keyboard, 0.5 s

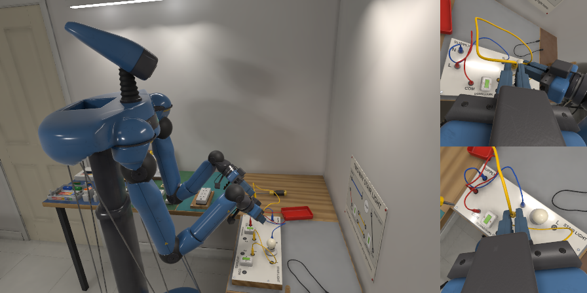R 134 722 980, 49 80 36, 57 2 -82, 10. L 104 644 1070, 68 60 -43, -22 -39 -90, 10. Base. Camera 888, -2 36 93, 100 6 0

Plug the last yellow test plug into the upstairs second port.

R> a22 f6 s63 e2 x10 L> a35 f83 s31 i17 e9 j1 x10
